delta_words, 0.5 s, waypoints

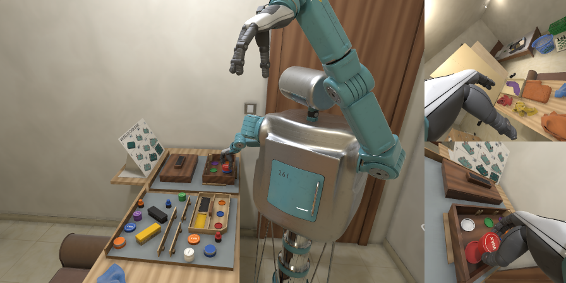R 78 729 1355, -1 100 0, -52 -1 86, 47, tips 16 16 124, 24 77 126, 6 78 126. L 84 75 562, -13 98 -14, 65 19 73, 96, tips 15 12 123, 21 -106 124, 4 -106 125. Base. Camera 847, 0 39 92, 100 1 0

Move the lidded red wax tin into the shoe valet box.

R down 39 near 2 tipnear 1 tipright 5 close 15t501519496i499491499m500490498 L left 1 away 1 B500500500
